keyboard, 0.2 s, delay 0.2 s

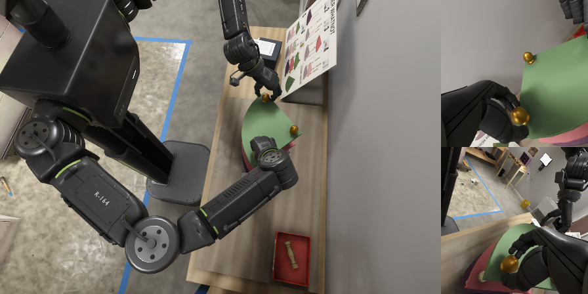R 59 675 213, 1 100 0, -19 0 98, 31, tips 13 18 104, 20 62 105, 5 62 105, -8 34 55, -18 33 48. L 96 676 423, -1 100 0, -95 -1 31, 32, tips 13 -18 105, 20 -62 105, 5 -62 105, -8 -33 55, -18 -32 49. Base. Camera 941, -8 94 34, 100 8 0

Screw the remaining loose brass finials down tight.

R> a1 x12 thumb 0 2 0 index 0 -4 0 middle 0 -3 0 L> a1 x10 thumb 0 2 -1 index 0 4 0 middle 0 4 0
